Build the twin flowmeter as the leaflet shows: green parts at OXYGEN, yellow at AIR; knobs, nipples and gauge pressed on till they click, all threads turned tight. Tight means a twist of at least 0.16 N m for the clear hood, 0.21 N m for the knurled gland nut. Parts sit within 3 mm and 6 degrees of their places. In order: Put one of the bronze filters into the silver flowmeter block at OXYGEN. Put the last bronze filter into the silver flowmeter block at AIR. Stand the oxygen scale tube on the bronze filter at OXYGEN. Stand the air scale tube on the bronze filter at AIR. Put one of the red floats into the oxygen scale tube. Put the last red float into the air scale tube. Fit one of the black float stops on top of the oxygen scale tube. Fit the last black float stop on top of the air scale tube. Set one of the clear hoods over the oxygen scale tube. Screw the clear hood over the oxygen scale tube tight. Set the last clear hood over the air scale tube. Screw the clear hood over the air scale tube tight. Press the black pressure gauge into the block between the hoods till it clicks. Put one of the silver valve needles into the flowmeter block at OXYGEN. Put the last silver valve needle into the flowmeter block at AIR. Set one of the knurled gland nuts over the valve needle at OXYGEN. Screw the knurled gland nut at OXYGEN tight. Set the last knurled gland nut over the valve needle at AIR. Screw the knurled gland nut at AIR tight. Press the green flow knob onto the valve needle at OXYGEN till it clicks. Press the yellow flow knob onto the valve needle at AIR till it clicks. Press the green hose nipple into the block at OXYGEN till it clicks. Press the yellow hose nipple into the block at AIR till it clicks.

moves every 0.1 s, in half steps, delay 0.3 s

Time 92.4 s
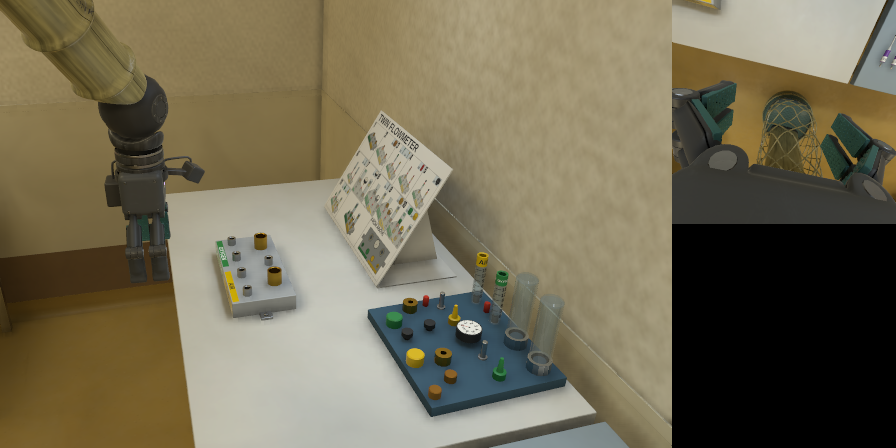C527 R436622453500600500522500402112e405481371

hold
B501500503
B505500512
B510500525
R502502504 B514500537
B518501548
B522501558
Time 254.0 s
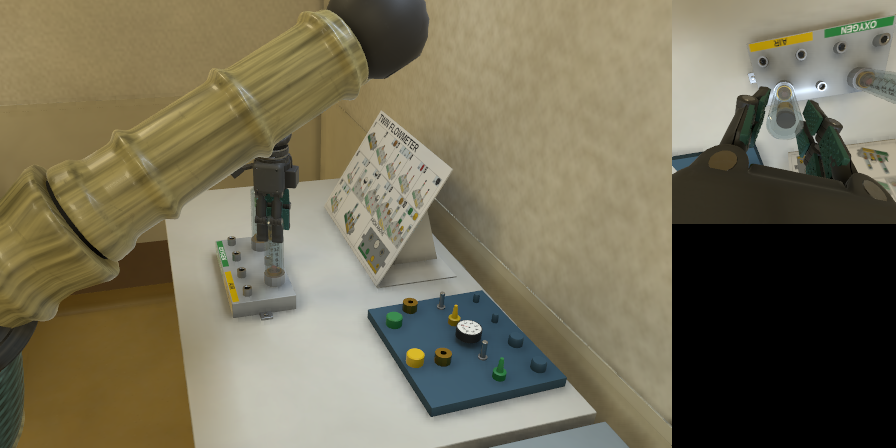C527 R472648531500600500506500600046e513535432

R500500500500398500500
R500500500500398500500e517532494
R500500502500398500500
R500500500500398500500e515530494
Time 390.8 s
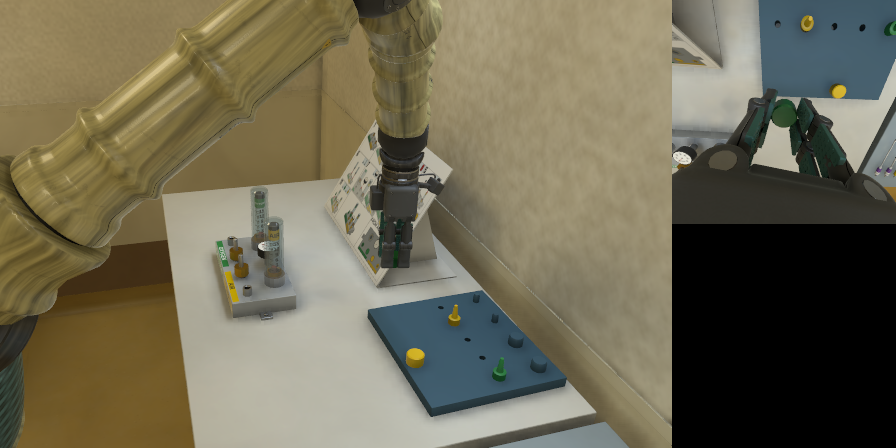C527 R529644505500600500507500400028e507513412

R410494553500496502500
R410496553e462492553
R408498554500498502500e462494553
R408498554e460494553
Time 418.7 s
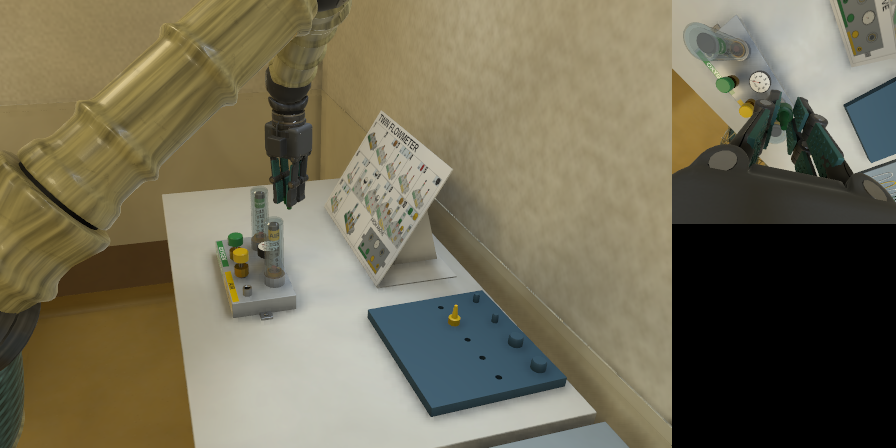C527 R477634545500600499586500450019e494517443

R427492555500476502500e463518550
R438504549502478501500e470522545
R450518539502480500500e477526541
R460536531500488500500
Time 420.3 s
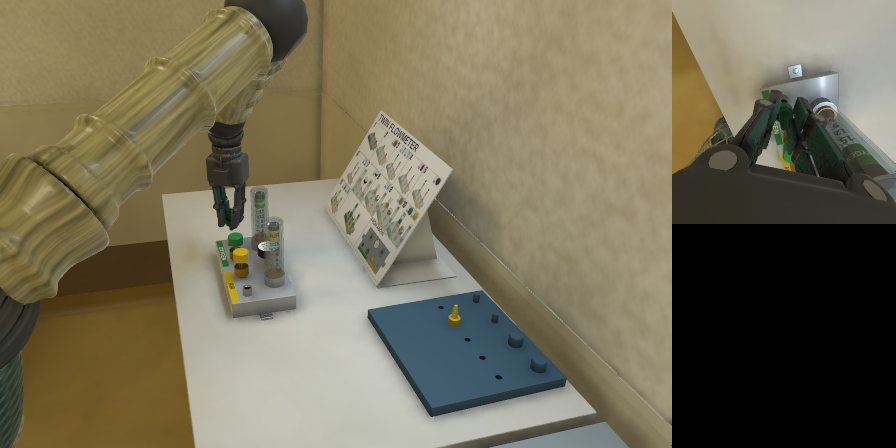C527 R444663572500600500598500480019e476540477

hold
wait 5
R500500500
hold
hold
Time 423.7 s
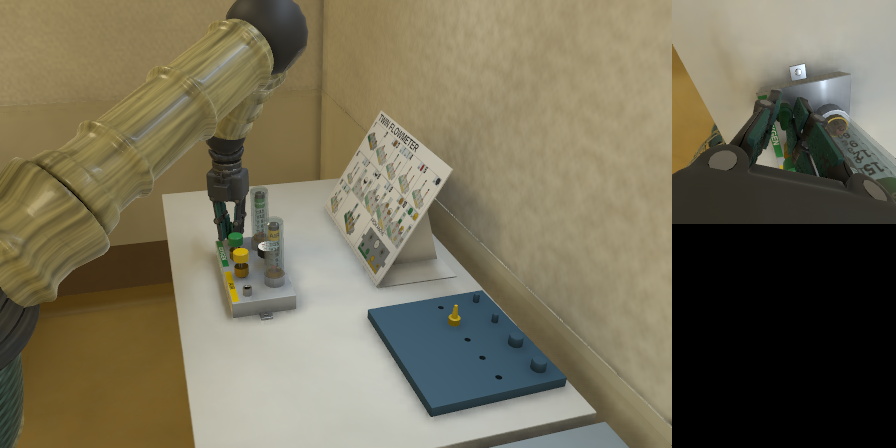C527 R444671571500600500598500480019e476545479

hold
R500496502500500500515
hold
hold
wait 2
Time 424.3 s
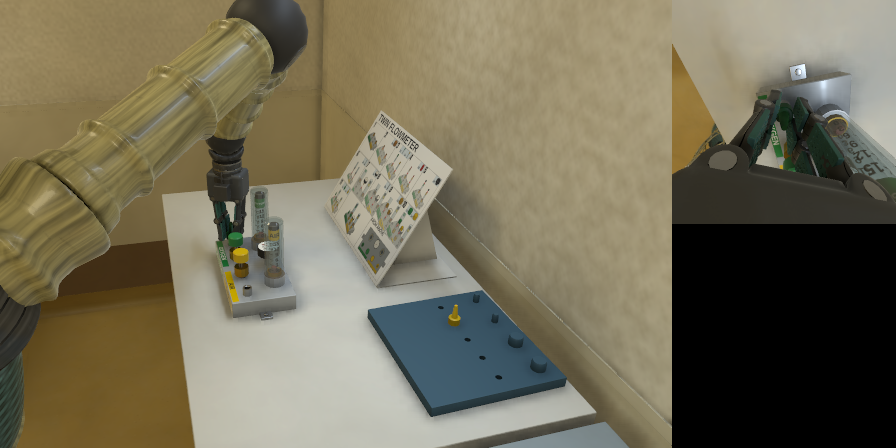C527 R444671571500600500598500480020e476544478

hold
R500482498
R500462500
R500446500
R500436498e507470480
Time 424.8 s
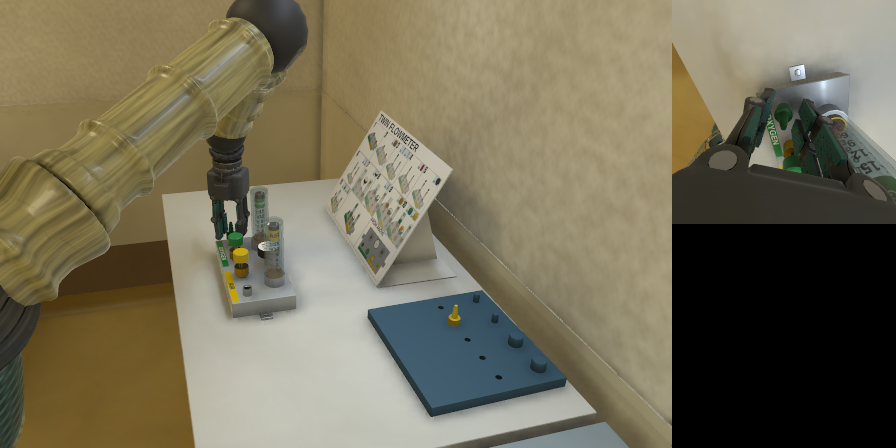C527 R444671571500600500598500480034e476544478

R500418500e508462473
R500406500e503456472
R503402497e500452469
R509408494498502500507e504456468
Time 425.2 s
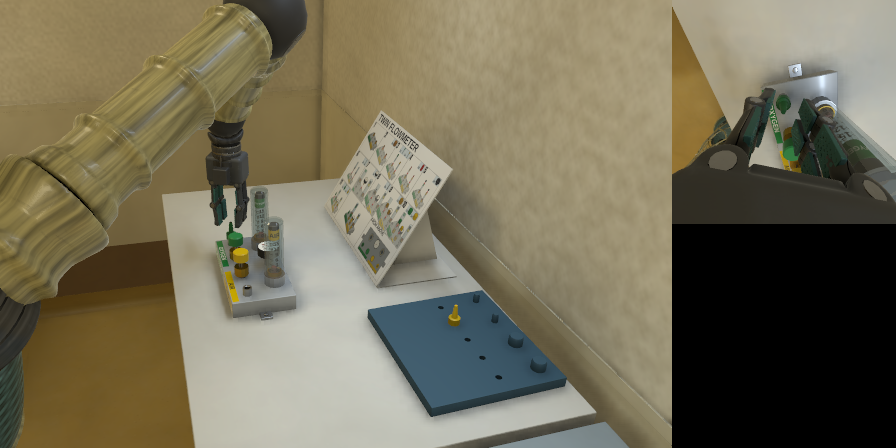C527 R444660571501600500598500480034e477538475

R522426488498504500500e510464467
R537444483500508500500e517468463
R555466472500518500500e527474458
R571480462500528500500e532478455
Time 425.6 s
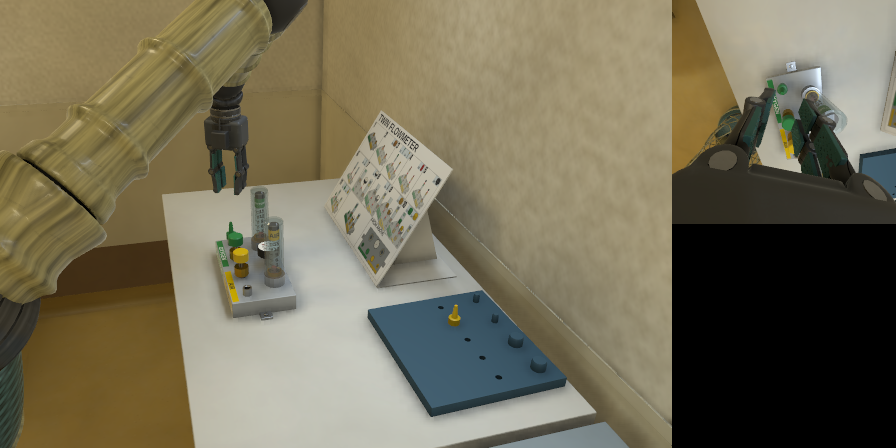C527 R445639571500600500598500480036e477528468

R583498454500530500500e539484451
R591508452500530500500
R593514450498530500500
R593512450498528500500e540494453
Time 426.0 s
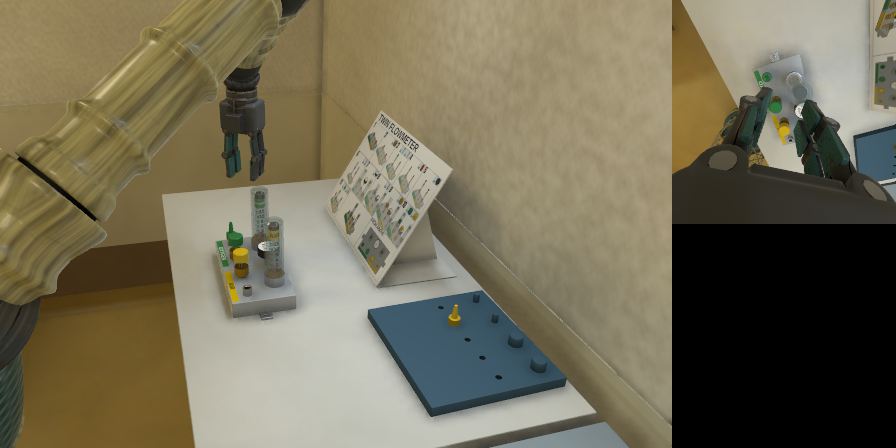C527 R456630564500600500594500467041e483521459

R591510450500528500500e541496450
R593512450500530500500e537496451
R593512450500530500500e534498454
R591512450500528498500e532500455
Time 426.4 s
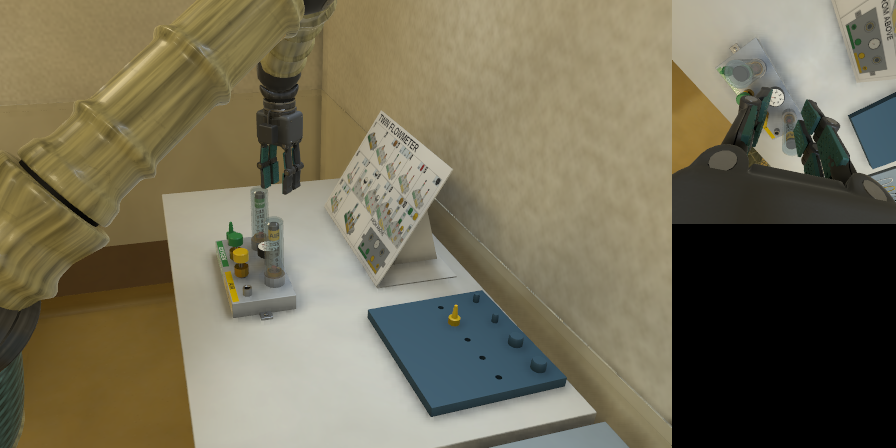C527 R477632553500600500585500447041e491519448

R591512450500528498500
R591510450498528500500
R591510450498530500500e529504460
R593512450500530498500e529506460
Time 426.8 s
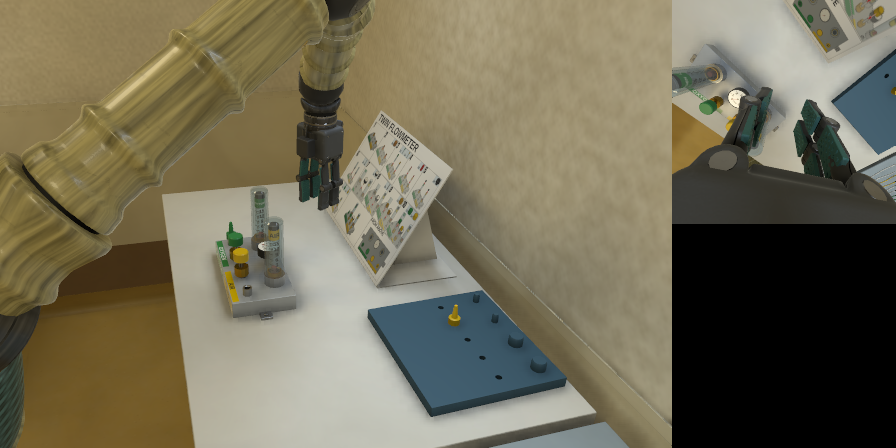C527 R497635542500600500571500429041e499519437

R593512450500528498500e527508460
R591512450500528500500e526510463
R591512452500530500500e524510463
R593510452500530498500e524512465
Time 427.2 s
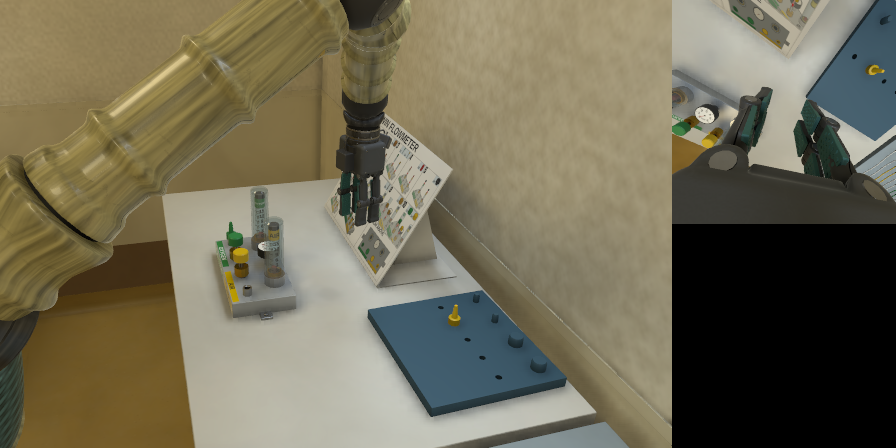C527 R517638530500600500553500415041e506520427

R589512451500528498500e523512467
R587514453500528498500e520514472
R576518458500526498500e517516479
R564524466500524500500
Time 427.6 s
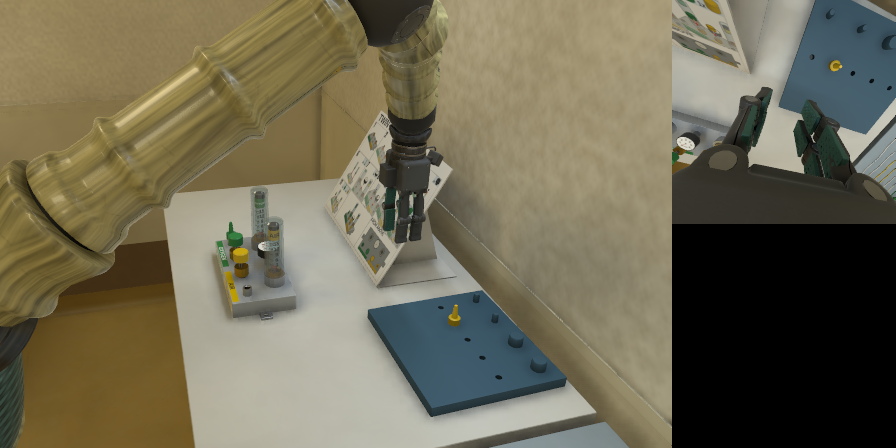C527 R538641519499600500533500406041e512522418

R547530474500520500500
R536534481500516498500
R527544485
R522554488e518532506
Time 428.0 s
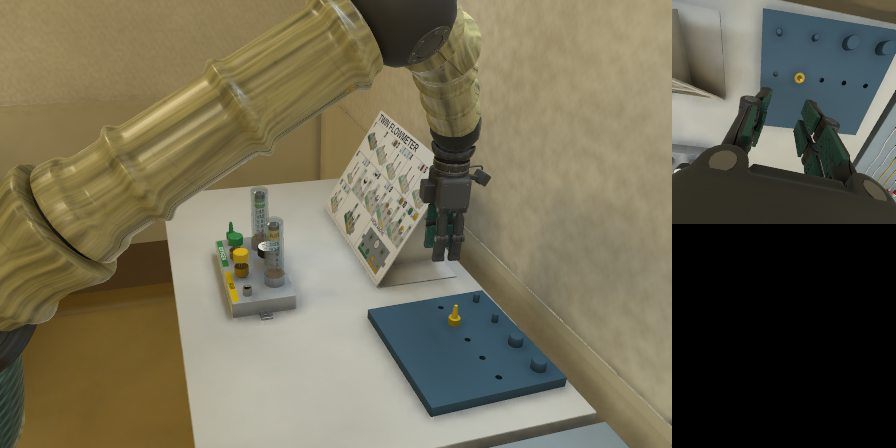C527 R555645509499600500513500401041e516526413

R515554492500500500500
R509544496
R501530498
R498518500
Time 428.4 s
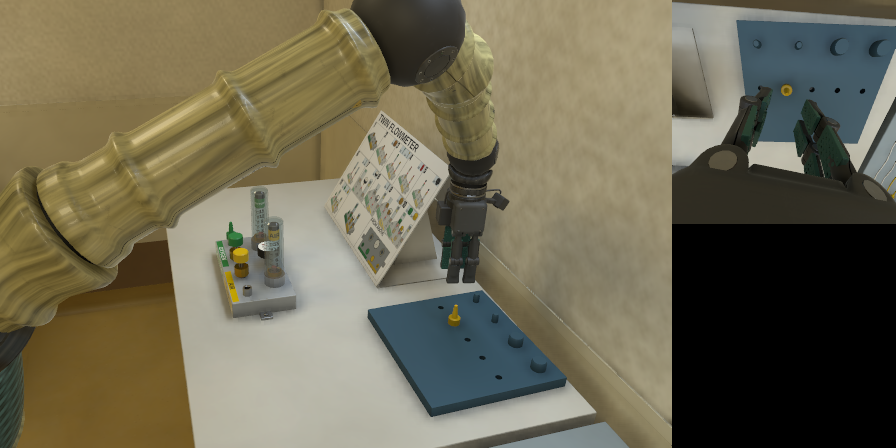C527 R561655506500600500506500400041e519532414

hold
R498502500
hold
hold
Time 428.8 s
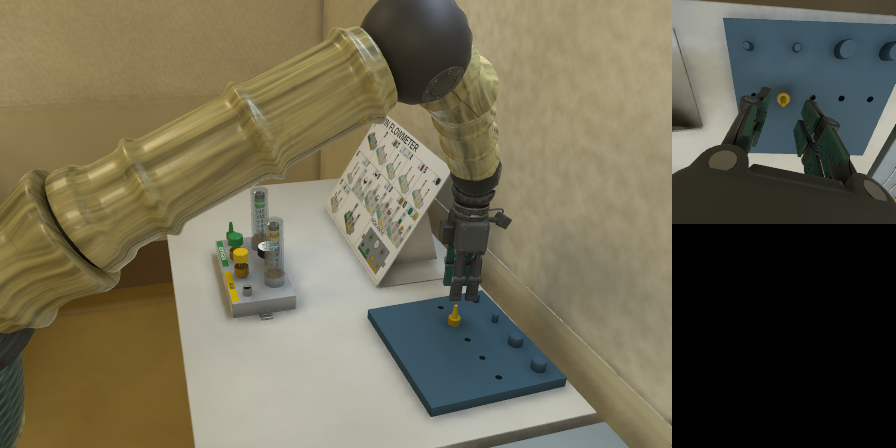C527 R563662505500600500506500400041e521536416

hold
hold
R498516499
R498532499
R498546500e509526510
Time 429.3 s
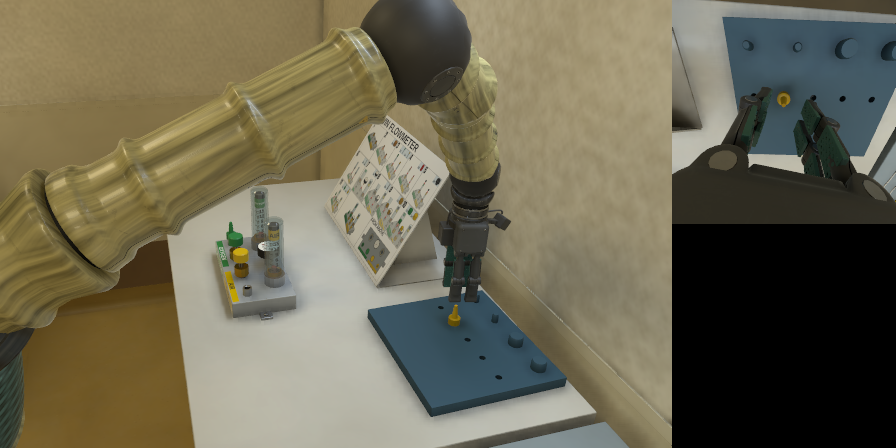C527 R563663505500600500506500400041e521536416

R499552502e509532512
R498550499e508530515
R498538500e505520511
R498526500
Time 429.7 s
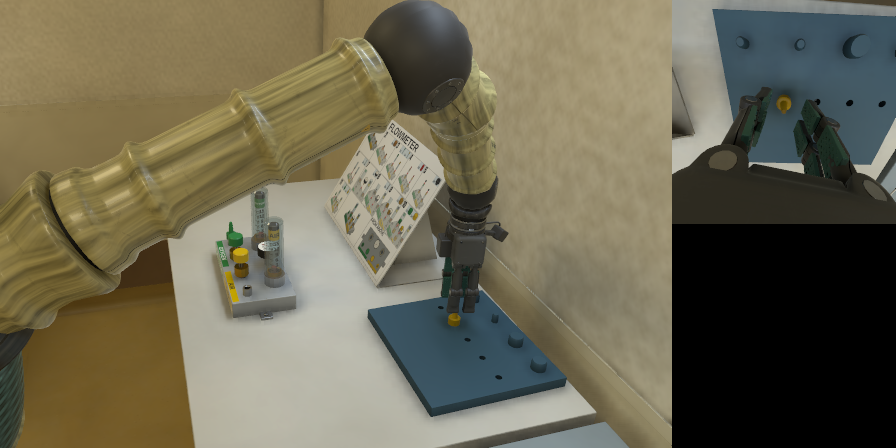C527 R562670505500600500506500400041e522539418

R498514500
R498506500
R500502500
hold
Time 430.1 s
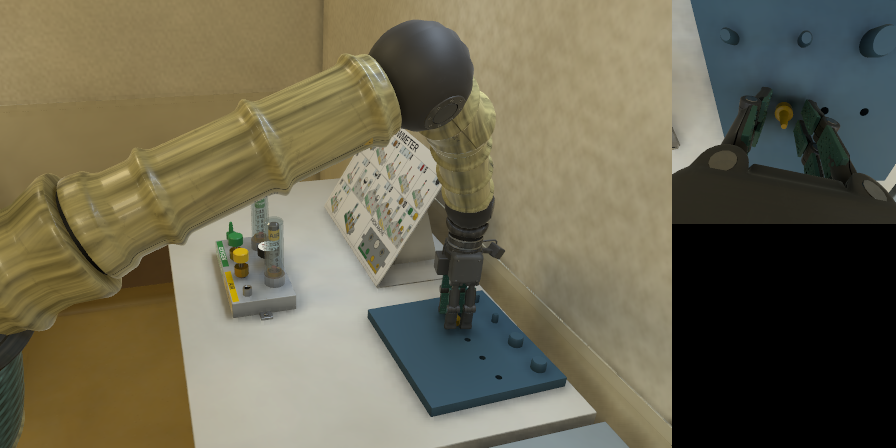C527 R562678505500600500506500400041e523544420

R500498500500500500470
R498498500
hold
hold
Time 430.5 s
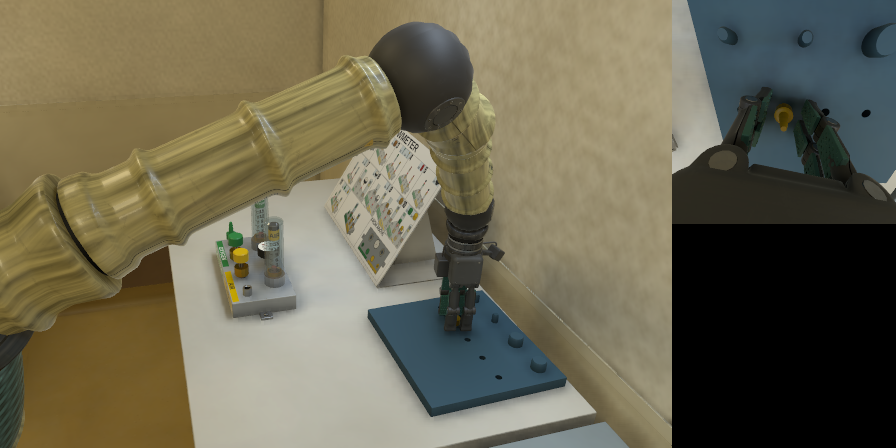C527 R562679505500600500506500400041e523545421

hold
hold
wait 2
R500482500
R498466500
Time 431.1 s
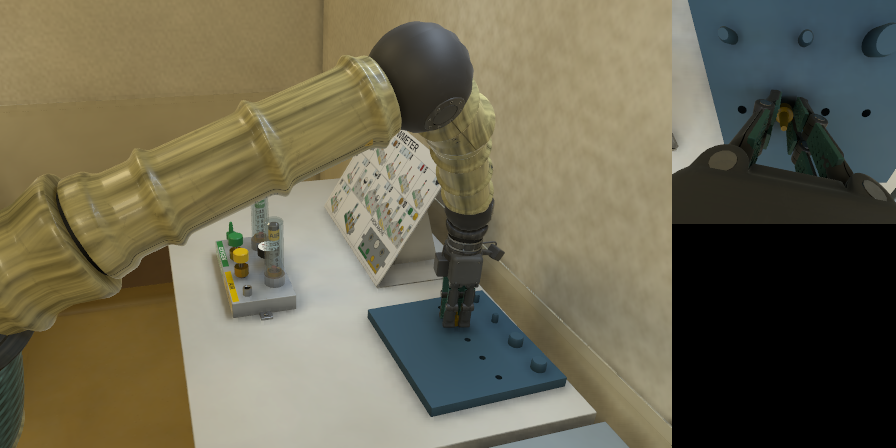C527 R562679505500600500506500400019e523545421

R496458499
R488462501500502500500
R466466504500508500500e486468495
R442466508500514500500e478458501
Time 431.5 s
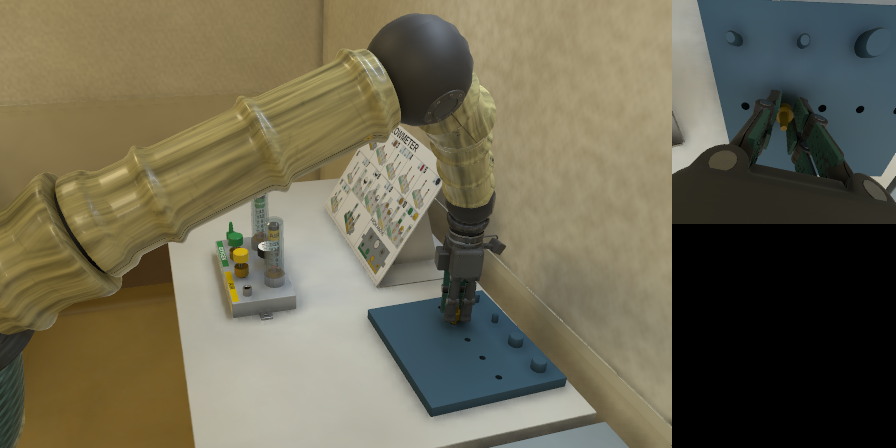C527 R562674505500600500506500400019e523543420

R420462510498518500500e466446511
R406456511498520500500e458438515
R400454513500520500500e452436516
R402456512500520500500e451438517
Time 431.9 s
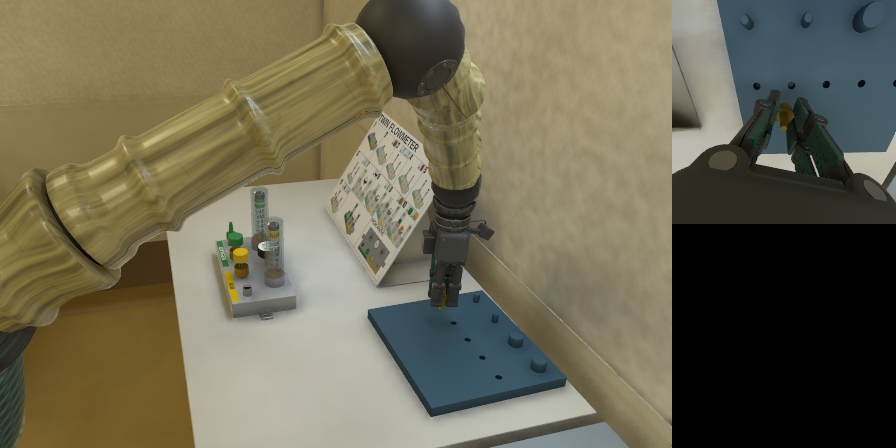C527 R553667506500600500498500400019e519535419

R404456512499522502500
R402456512499522502500
R402456512500520502500
R402456512500520500500e442446515
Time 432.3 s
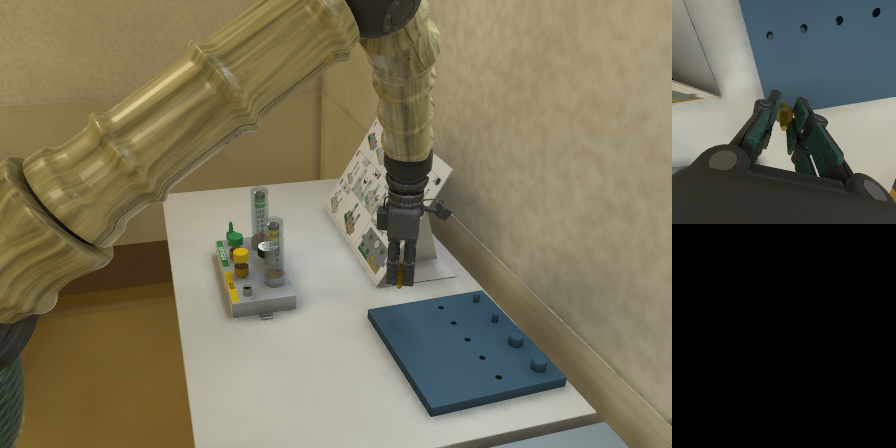C527 R532657509501600500483500401019e509521423

R402456512500522500500e440450515
R404456512500522502500
R403456514499520502500
R402456512499520502500
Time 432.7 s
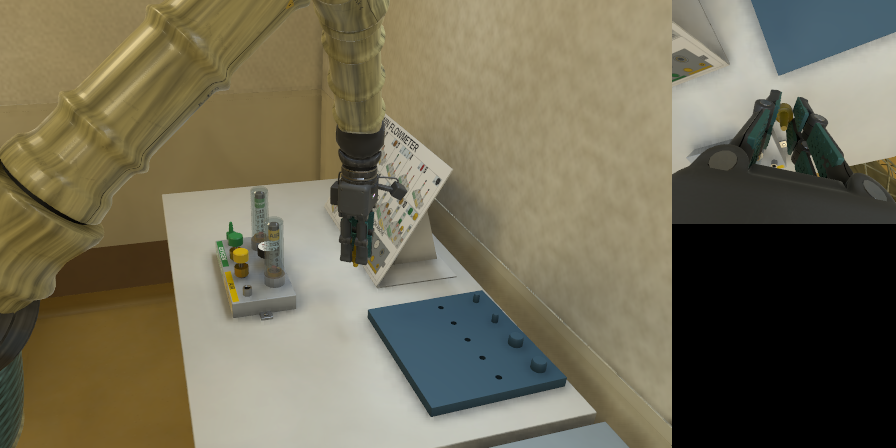C527 R511648512501600500467500406019e495508427

R404456512500522500500e433456511
R406458511500520500500e435460506
R412466510500520502500e436468510
R419476512500520502500e437474514
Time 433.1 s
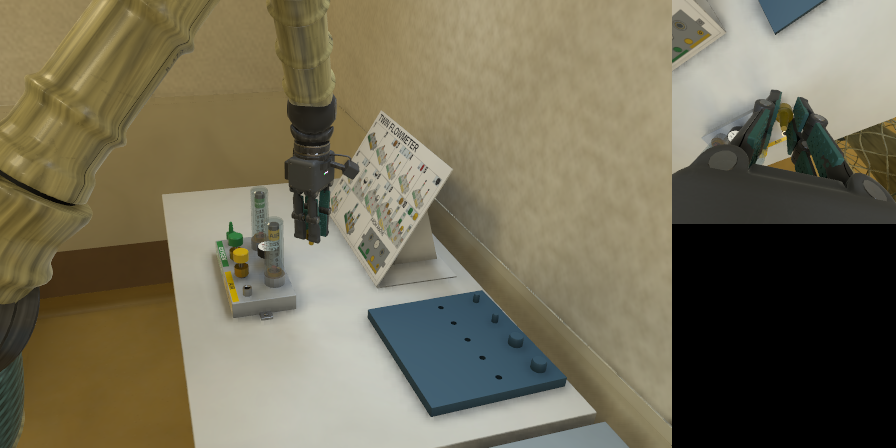C527 R489638515500600500452500412019e480496431

R430492509500520500500e447482519
R442508508500518500500e457492525
R452532508500512502500
R462554503
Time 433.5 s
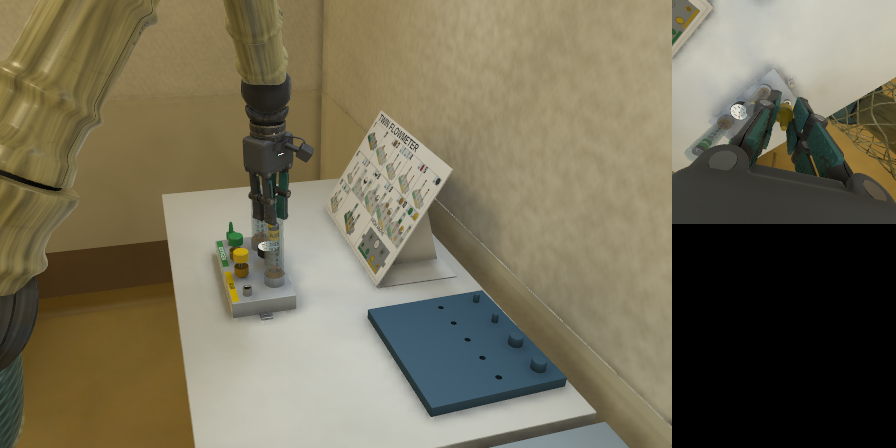C527 R471632518501600500439500421019e465488434

R474574502
R486588501e501542560
R496586501
R500574500
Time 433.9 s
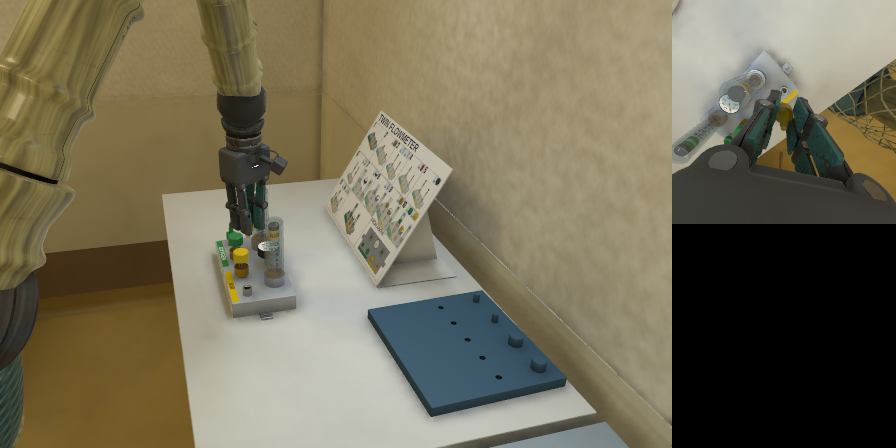C527 R461640519500600500433500426019e457489441

R500558500
R498546500
R498532500
R500520500
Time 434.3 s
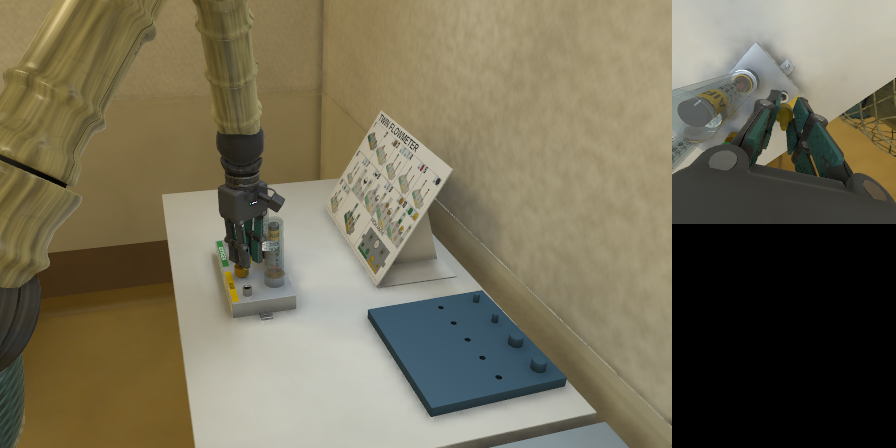C527 R460658519500600500433500425019e457498454

R500508498
hold
R500498500
hold
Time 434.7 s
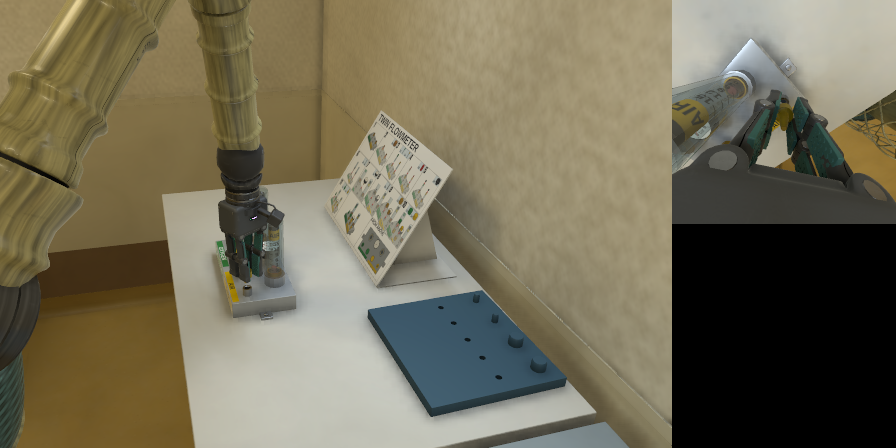C527 R460665520500600500433500425019e457503459

hold
hold
hold
R500508502
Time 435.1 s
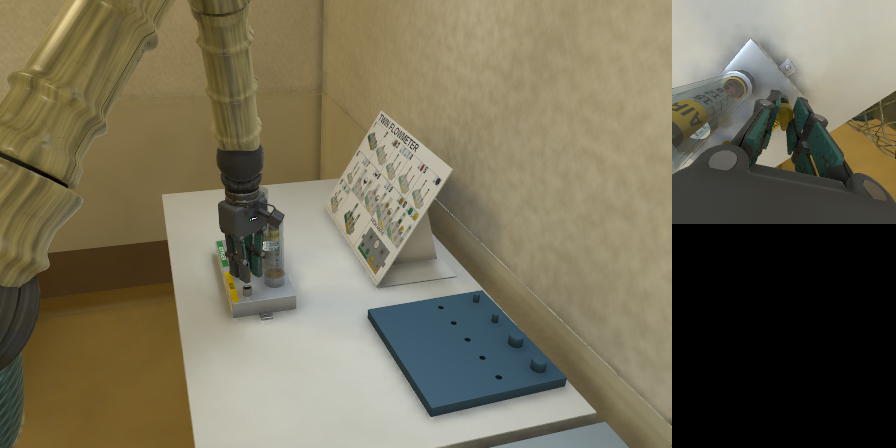C527 R460665520500600500433500425019e456503460

R502514501e512512507
R502518501e512514507
R500516502e504512509
R498516500e500510510
R500514498e499510511
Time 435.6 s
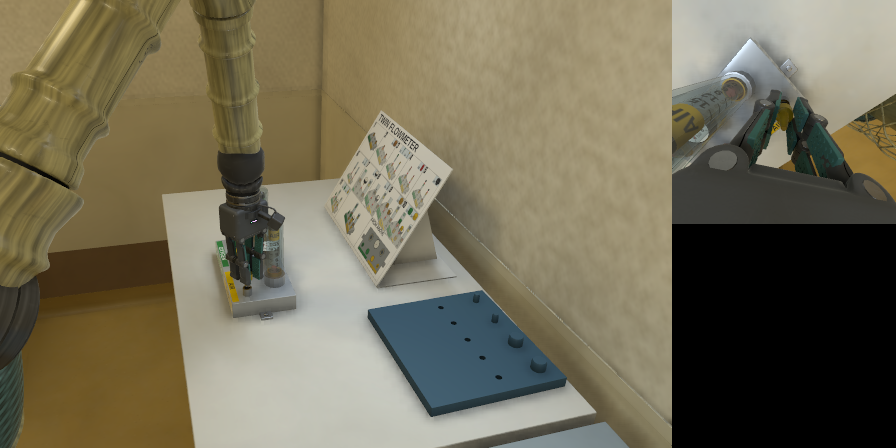C527 R460667520500600500433500425019e458504460

R500516500e499510511
R500512500e500508508
Re499504504
R500504500
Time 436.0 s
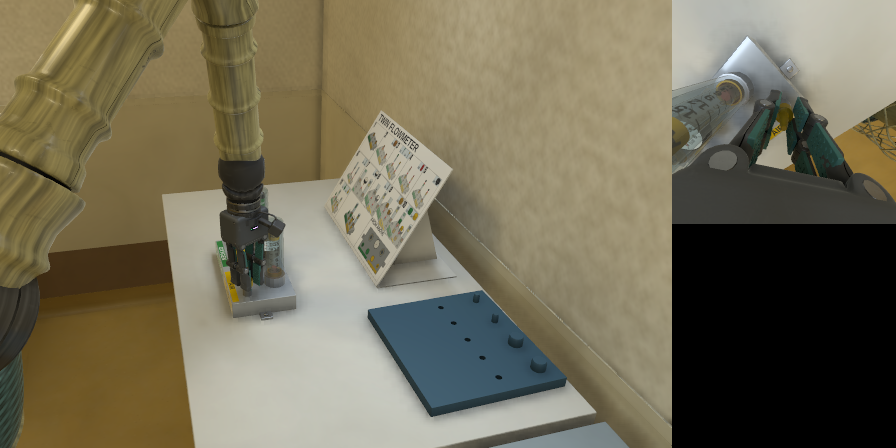C527 R460670520500600500433500425019e458506462

R500504500
hold
R500506500
R500514500
R500524500
R500530500
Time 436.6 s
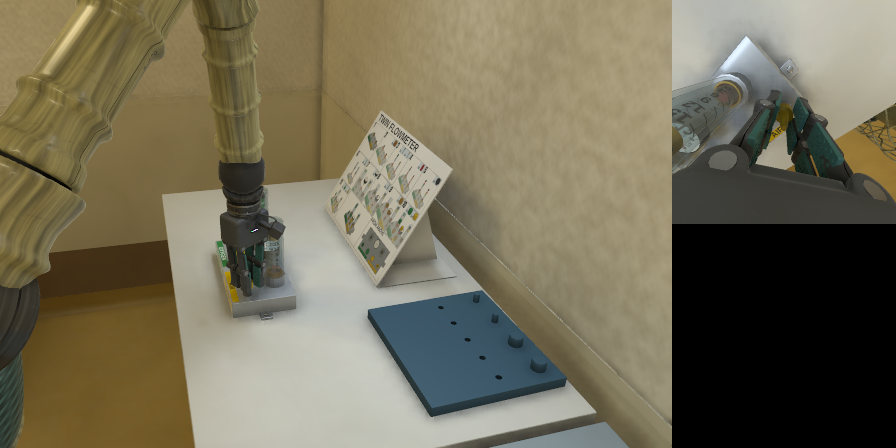C527 R460671520500600500433500425019e458507463

R500536500
hold
hold
hold
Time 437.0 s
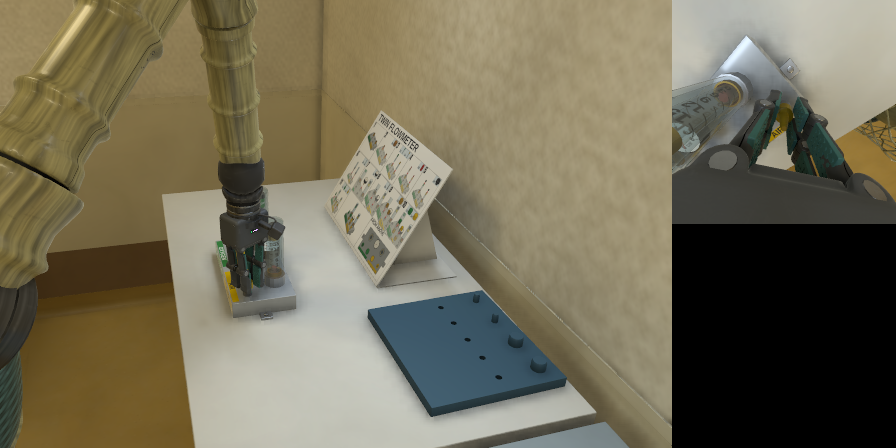C527 R460671520501600501433501425019e458508464

R500520500
R500510500
R500502500
R500498500
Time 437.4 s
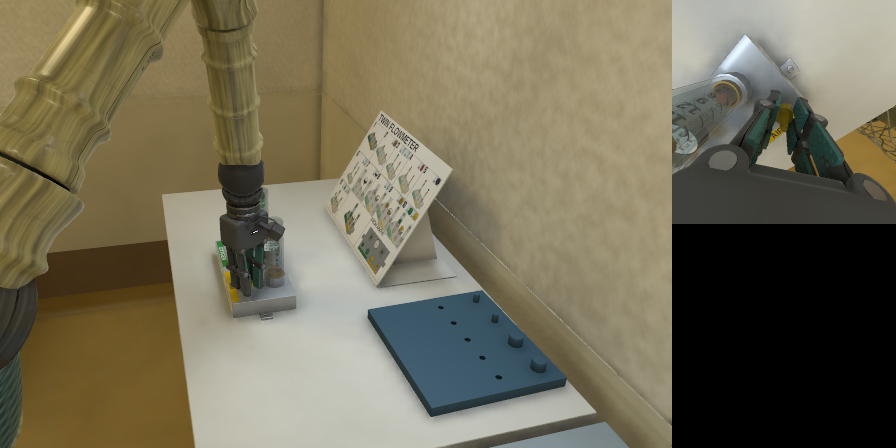C527 R460672520500600501433501425019e458508464

R500496500
hold
hold
R500496500498500500515
hold
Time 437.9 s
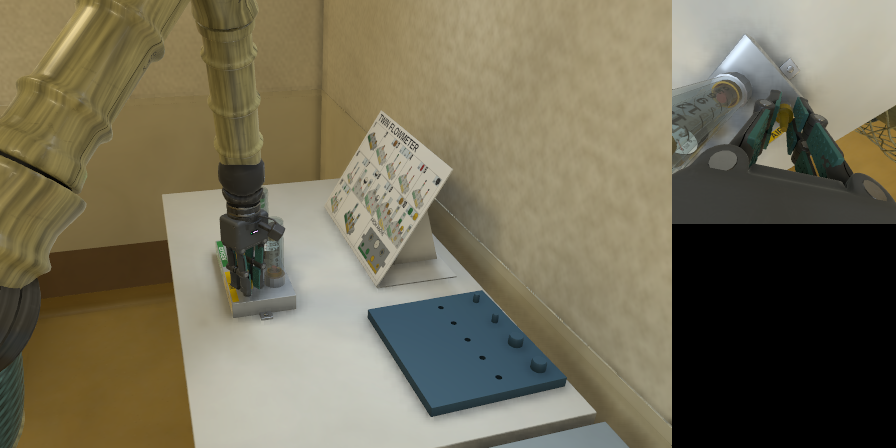C527 R460672520500600500433500425019e458508464

R500498500500500500500
hold
hold
hold
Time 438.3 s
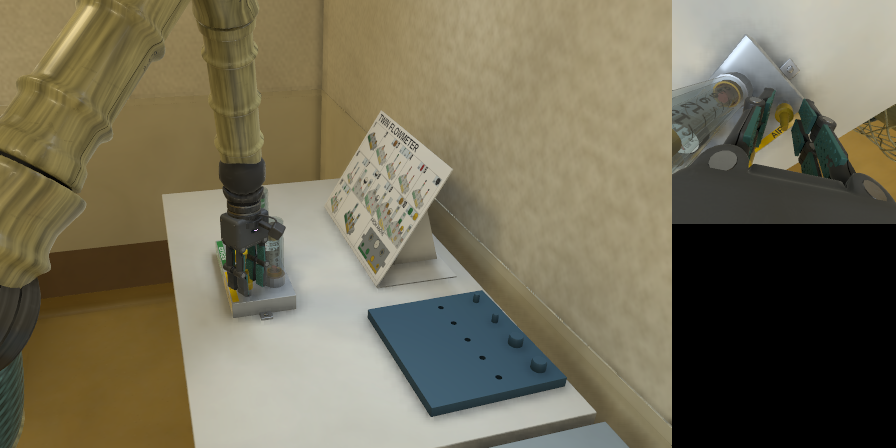C527 R460671520500600500433500425034e458507464

R500480500
R500460500
R500444498
R500432498e503460454
R500416500e504454441
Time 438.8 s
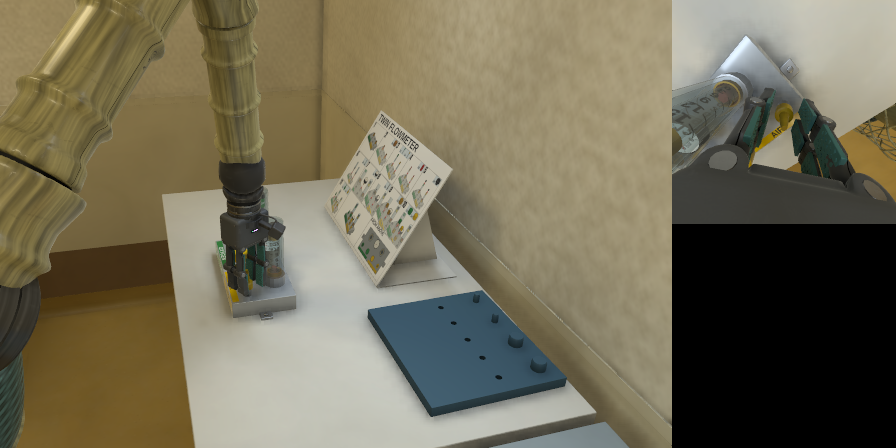C527 R460670520500600500433500425034e458506463

R500402502500500500536e500448434
R500394500e498448433
R500398500e496454435
R500410502e496462441
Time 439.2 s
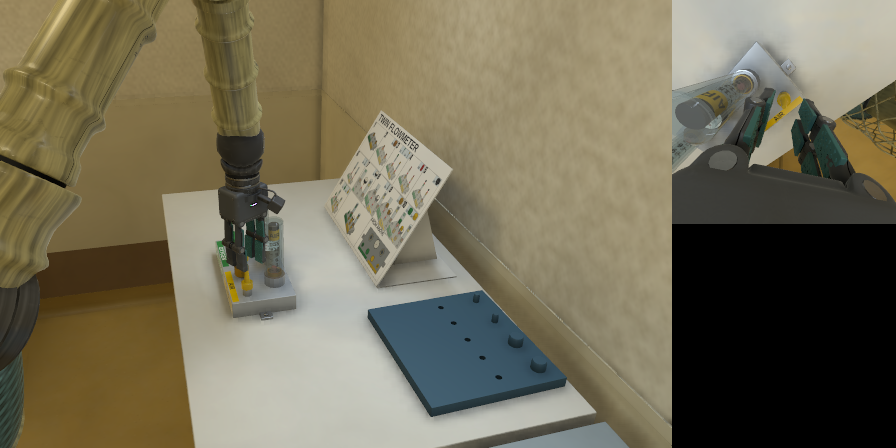C527 R460655520500600500433500425034e457497453

R500422502e496470451
R500436502e497478462
R500450500e497484470
R500468500
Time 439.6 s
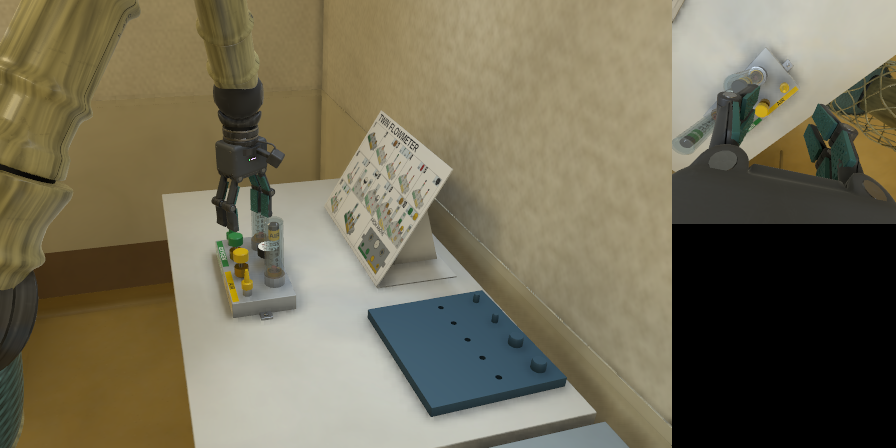C527 R460633520500600501433501425070e456487438

R500478500
hold
hold
hold
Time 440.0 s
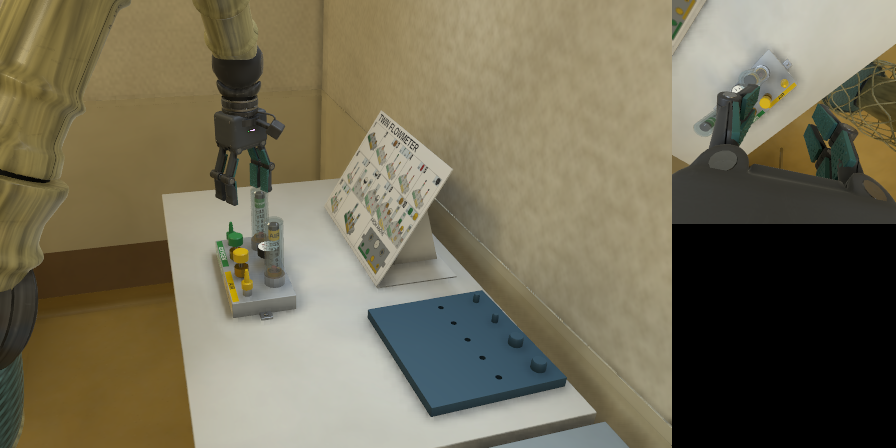C527 R460621520500600500433500425070e455483431

hold
hold
R500498500
hold
hold
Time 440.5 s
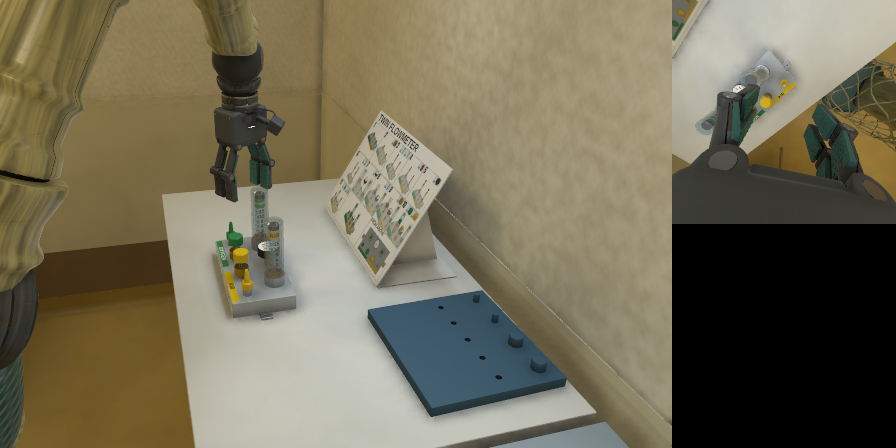C527 R460620520500600500433500425070e455482430

hold
hold
hold
hold
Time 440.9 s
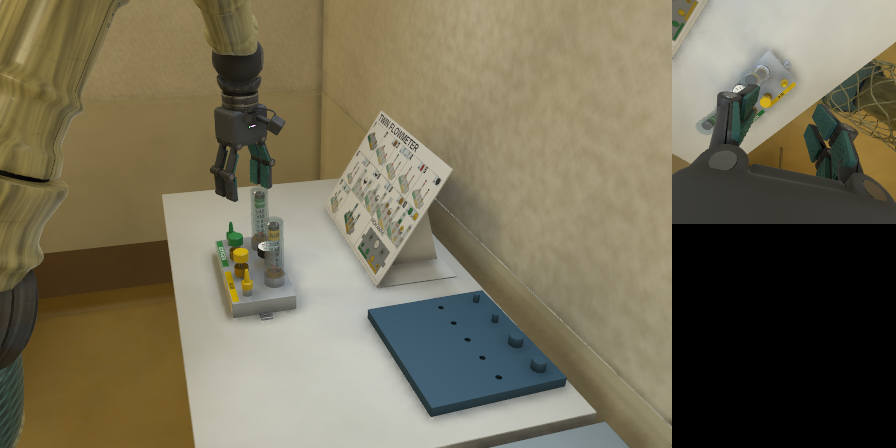C527 R460620520500600500433500425070e455482430

hold
hold
hold
hold
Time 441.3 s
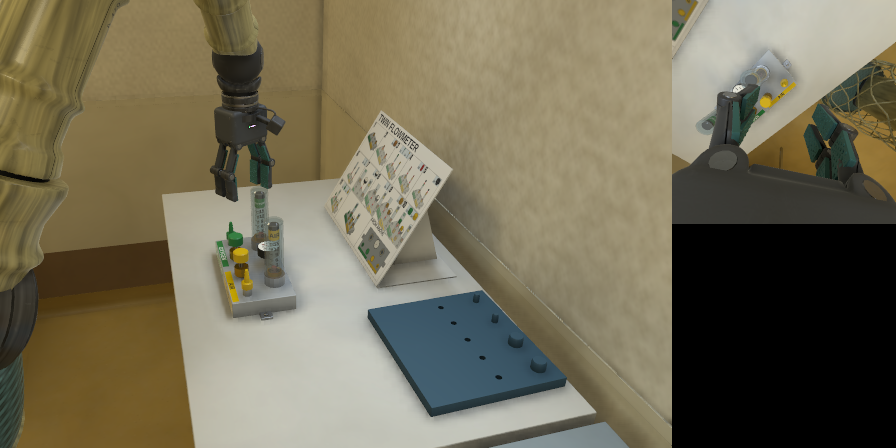C527 R460620520500600500433500425070e455482430

hold
hold
hold
hold
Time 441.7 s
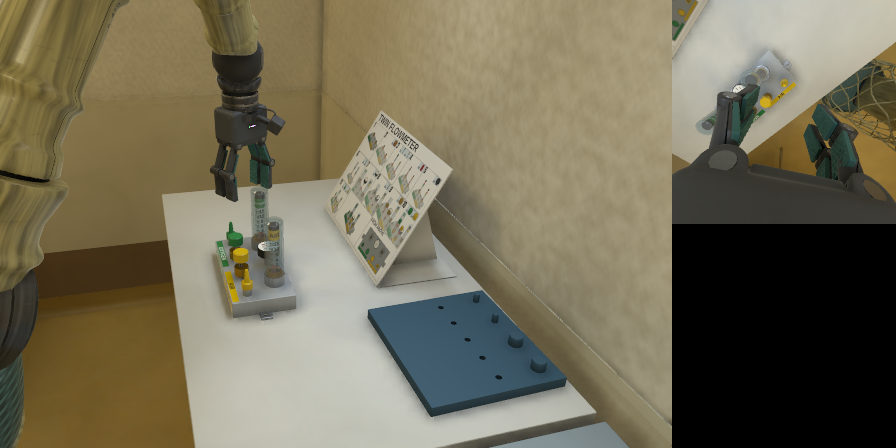C527 R460620520500600500433500425070e455482430

done
